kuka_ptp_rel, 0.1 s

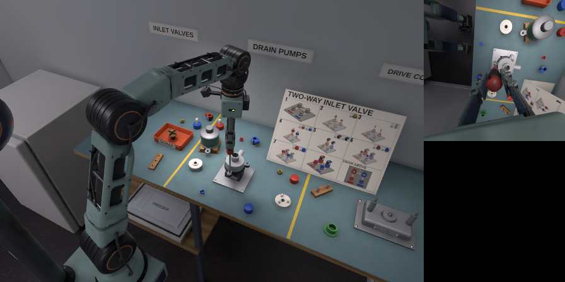R joints 16 15 -2 83 1 84 49, 480 -135 241, -1 1 -100, 92 40 -1, 33. Torso joints 297. Base. Camera -159 -410 868, 65 35 -68, 45 -89 -2

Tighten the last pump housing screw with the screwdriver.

PTP_REL {A1 0.04, A2 0.57, A3 0.30, A4 -2.38, A5 -0.41, A6 2.47, A7 -2.54}
GRIP(0.1)
